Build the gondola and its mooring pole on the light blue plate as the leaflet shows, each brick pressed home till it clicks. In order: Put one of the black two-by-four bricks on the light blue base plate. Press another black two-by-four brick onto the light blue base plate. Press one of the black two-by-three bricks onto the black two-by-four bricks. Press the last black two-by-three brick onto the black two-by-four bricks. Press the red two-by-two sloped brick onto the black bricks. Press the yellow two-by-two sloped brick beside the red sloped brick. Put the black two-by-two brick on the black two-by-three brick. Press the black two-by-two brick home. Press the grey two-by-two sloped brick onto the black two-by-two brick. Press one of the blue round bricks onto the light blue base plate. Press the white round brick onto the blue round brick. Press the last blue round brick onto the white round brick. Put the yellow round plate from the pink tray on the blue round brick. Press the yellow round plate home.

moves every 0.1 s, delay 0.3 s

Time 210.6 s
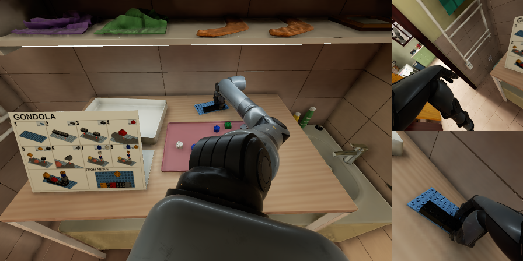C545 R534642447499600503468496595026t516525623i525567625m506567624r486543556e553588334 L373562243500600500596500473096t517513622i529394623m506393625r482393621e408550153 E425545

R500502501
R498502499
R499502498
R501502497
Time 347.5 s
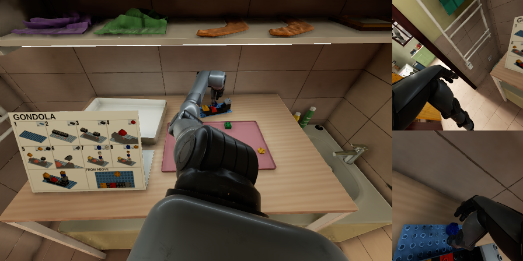C545 R528635451499600503526498597053t517511624i527581624m506581625r487540563e488592345 L373562243500600499596500473096t517513622i529394623m506393625r482393621e408550152 E425545

R468488444499475499500
R466494441499473500500e469511469
R467498441499473500500e473510469
R467501442498473500500e478510468
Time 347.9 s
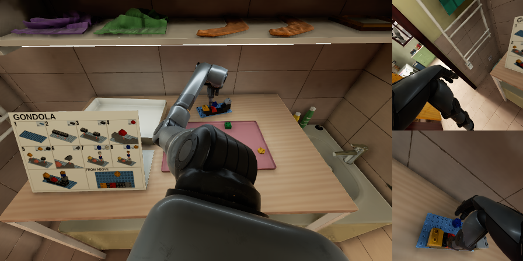C545 R518626434500600502499498600056t517510624i527583624m506582625r487540566e474597334 L373562243500600499596500473096t517513622i529394623m506393625r482393621e408550152 E425545

R467502442498473500500e481510466
R466505441498473500500e483510463
R466509441498473500500e485510461
R468512442499474500500e488509459
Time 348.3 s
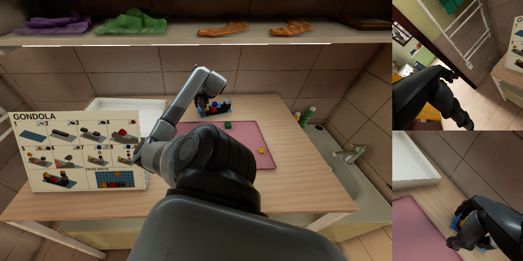C545 R505625412500600502465498594056t517510624i527583624m506582625r487540567e466601323 L373562243500600499596500473096t517513622i529394623m506393625r482393621e408550152 E425545

R470514446499476500500e490506459
R475515456498479500500e487497467
R481515467498484500500e484488478
R489513480499491500500e487488487
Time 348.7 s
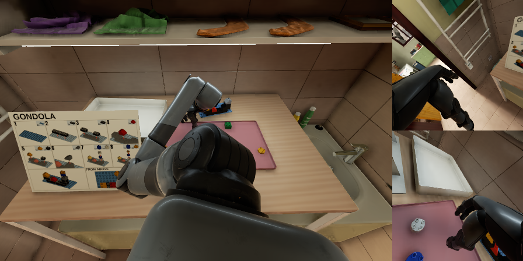C545 R489629384500600501429499570056t517510624i527583624m506582625r487540567e458605301 L373562243500600499596500473096t517513622i529394623m506393625r482393621e408550153 E425545

R494509490499496500500e492492494
R498505497499498500500e495494501
R499503499e495494503
hold
